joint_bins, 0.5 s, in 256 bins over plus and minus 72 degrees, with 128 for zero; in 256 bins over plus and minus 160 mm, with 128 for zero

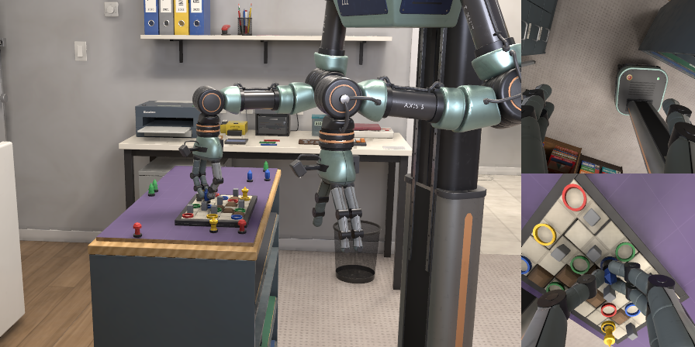R joints -3 5 94 4 -90 64, 401 -274 67, 1 -3 -100, 45 -89 3, 3, tips 0 -11 146, 12 9 147, -12 10 147. L joints -21 19 119 18 -96 99, 302 300 128, 0 0 -100, 0 -100 0, 126, tips 0 75 145, 12 -74 147, -12 -74 147. Torso joints 945. Base. Camera 748 1300 464, -29 -93 -21, -96 30 1

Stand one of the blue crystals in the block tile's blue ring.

129 128 125 128 130 128 0 128 128 128 128 128 128 128 128 128 128 128 128 128 128 128 255 128 128 128 128 128 128 128 128 128 128 128 128 128
